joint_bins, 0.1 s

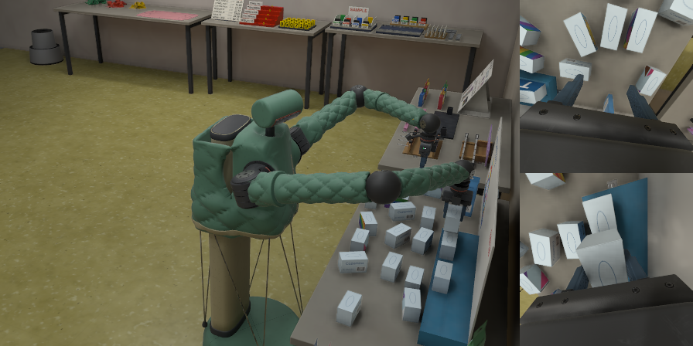R joints 109 11 -109 82 -70 78 -24, 828 130 190, 0 0 -100, 100 0 0, 55. L joints 125 72 -116 115 -78 92 -138, 654 446 248, 0 0 -100, 0 100 0, 79. Torso joints 602. Base. Camera 826 -1901 1334, -35 82 -46, 92 39 1

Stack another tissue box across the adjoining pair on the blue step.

127 128 128 127 127 127 128 123 128 128 128 128 128 128 128 184 128 128 128 128
